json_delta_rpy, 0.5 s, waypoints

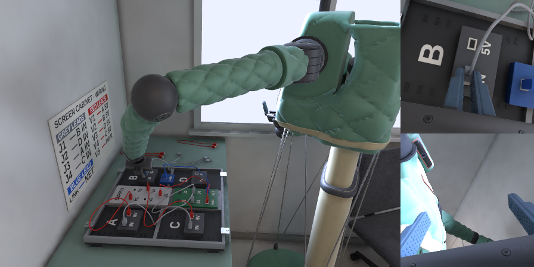R 245 -189 1178, 20 47 86, 98 -15 -14, 110. L 669 396 939, 23 -48 -85, -90 -44 0, 11. Base. Camera -107 1272 1664, 44 -80 -41, -88 -48 1

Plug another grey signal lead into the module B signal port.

{"right": {"position": {"x": -1.2, "y": 2.3, "z": 1.0}}, "left": {"position": {"x": -0.4, "y": 2.4, "z": -7.7}, "rotation": {"roll": -9.1, "pitch": -4.2, "yaw": 0.3}, "grip": 0.00}, "base": {"forward": 0.0, "left": 0.1, "turn_left": 0.0}}
